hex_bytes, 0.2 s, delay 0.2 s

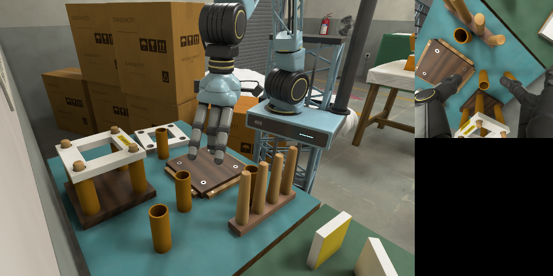R 29 306 571, -2 100 -4, -26 -4 -96, 83, tips 0 -60 176, 30 125 157, 0 46 178, -30 124 157. Base. Camera 1453, 0 47 88, 100 0 0

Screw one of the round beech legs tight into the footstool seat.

9758518067FB7F496BA1E80084A8028008008008007FD801800800800800800800
